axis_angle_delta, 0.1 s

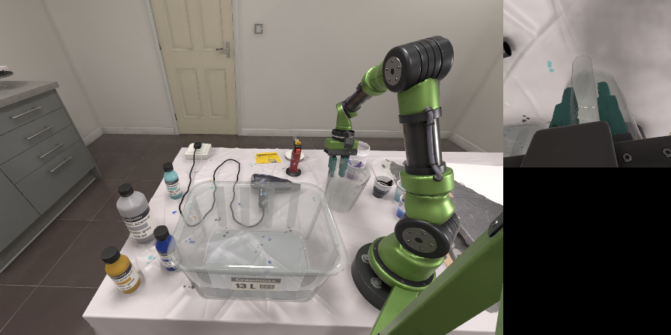R 268 -184 110, -18 17 -97, -67 -74 -1, 26. Camera 44 440 562, 59 -55 -59, -68 -73 0

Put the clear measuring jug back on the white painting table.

position: -0.1 0.1 -2.0; rotation: 0.05 0.89 0.46 0.2; gripper: 0.0
